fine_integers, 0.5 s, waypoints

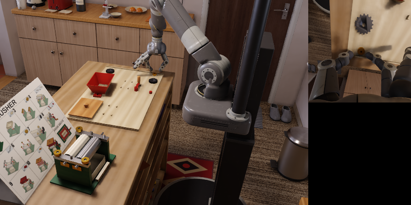R 420 -423 60, 0 1 -100, 98 18 0, 35, tips 0 -31 176, 30 124 157, 0 28 178, -30 124 157. Base. Camera 36 1229 877, 19 -82 -53, -97 -25 4
41988,-42314,5991,-20072,-24111,-51,3508,0,-3052,17595,3034,12439,15712,0,2787,17781,-3034,12417,15724,0,0,0

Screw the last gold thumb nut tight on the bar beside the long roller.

42570,-42293,3116,-20104,-24184,-6,3535,0,-3062,17586,3034,12416,15693,0,2795,17775,-3034,12455,15780,-3,2,3
